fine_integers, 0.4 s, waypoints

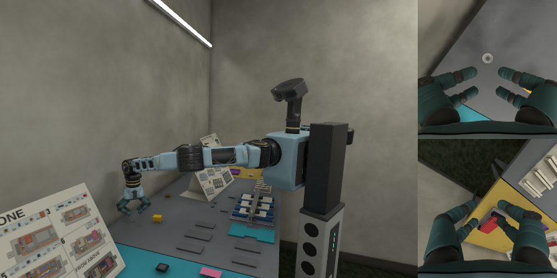R 313 -478 161, 16 -7 -98, 43 90 0, 34, tips 19 -25 131, 19 25 131, -19 25 131, -19 -25 131. L 466 575 38, 0 0 -100, -28 -96 0, 28, tips 19 23 109, 19 -22 109, -19 -22 109, -19 22 109. Base. Camera -434 984 521, 72 -68 -15, -69 -73 2
31317,-47770,16062,6567,28973,-547,3354,1859,-2503,13073,1857,2471,13102,-1857,2488,13117,-1857,-2516,13075,46552,57533,3834,31084,-4486,-33,2822,1862,2250,10910,1857,-2192,10897,-1857,-2236,10888,-1857,2171,10884,0,0,0

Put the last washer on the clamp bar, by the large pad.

31373,-47685,16079,6715,28942,-535,3379,1859,-2473,13063,1857,2435,13069,-1857,2521,13124,-1857,-2547,13081,46360,57549,-982,31115,-4538,54,2777,1862,2254,10904,1857,-2199,10888,-1857,-2243,10879,-1857,2177,10875,-5,-1,-2
